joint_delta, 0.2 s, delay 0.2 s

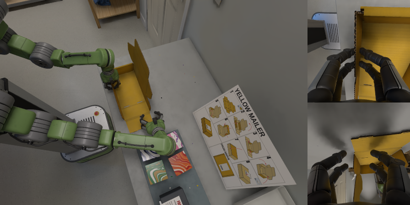R joints 27 14 43 31 94 -137 -143, 537 -248 43, 1 72 -70, -100 8 6, 54, tips 19 -35 147, 18 35 146, -18 35 147, -18 -35 147. L joints -28 -26 74 57 55 -139 -97, 398 17 40, -7 0 -100, 100 1 -7, 0, tips 19 7 146, 18 -7 146, -18 -8 146, -18 7 147. Torso joints 699. Base. Camera 447 -481 885, 16 34 -93, 93 -36 3

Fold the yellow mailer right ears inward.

R495495503504499503503501t500500500i500500500m500500500r500500500 L507496501504501498494500t499473483i500539471m500539471r500462472 B500500500
